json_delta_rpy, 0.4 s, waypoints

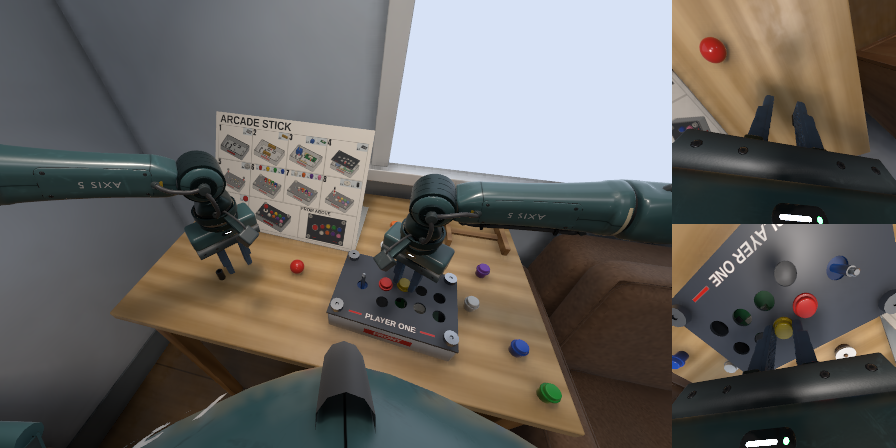R 405 -131 72, 1 0 -100, 62 78 0, 22. L 428 212 92, 0 -1 -100, -64 77 0, 27. Base. Camera 112 2 510, 72 2 -69, 3 -100 0

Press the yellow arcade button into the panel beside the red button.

{"right": {"position": {"x": 0.2, "y": 0.0, "z": -5.0}, "rotation": {"roll": 0.3, "pitch": 0.2, "yaw": -0.1}, "grip": 0.13}, "left": {"position": {"x": 0.2, "y": -0.1, "z": -0.2}}, "base": {"forward": -0.2, "left": 0.1, "turn_left": 0.0}}
